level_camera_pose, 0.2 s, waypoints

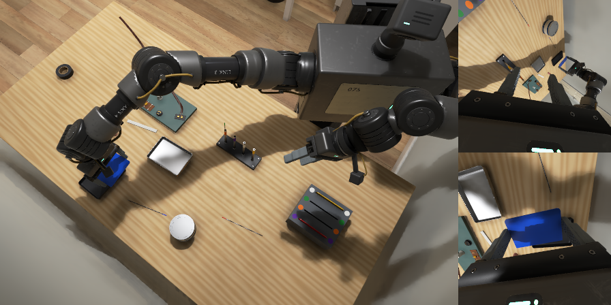R -375 944 325, 13 99 -2, -52 5 -85, 99. L 171 738 280, -64 76 -3, -75 -64 -14, 55. Base. Camera 1068, 0 93 38, 100 0 0
R406736331513599498448505415099 L543685320436576497425436486055 B500500500

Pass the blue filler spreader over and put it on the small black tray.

R394740333503600499443501418095 L543685320436577498424436486055
